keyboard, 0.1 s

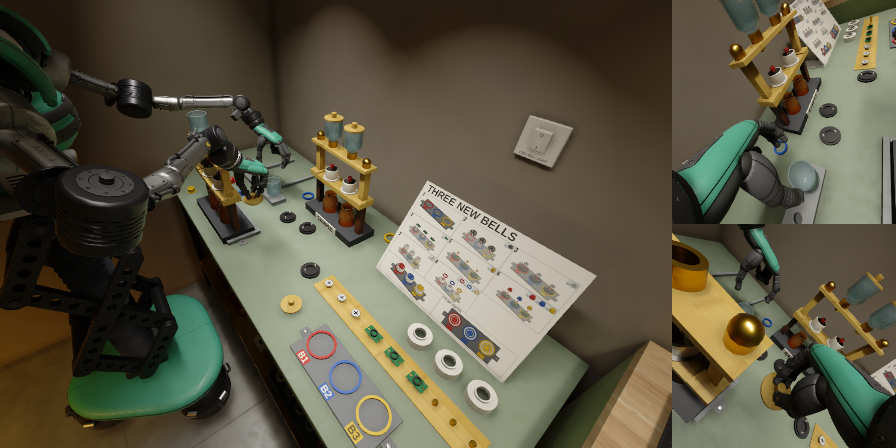R -220 486 737, 0 100 0, 63 0 78, 7, tips 14 33 124, 24 53 126, 6 56 125, -10 43 56, -22 41 51. L -210 524 999, -3 98 -20, -99 0 14, 72, tips 15 -3 125, 24 -90 125, 6 -90 126, -10 -40 66, -22 -39 59. Base. Camera 1443, 3 62 78, 100 -4 0

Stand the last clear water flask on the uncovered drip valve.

R> x7 L> a1 f11 x1
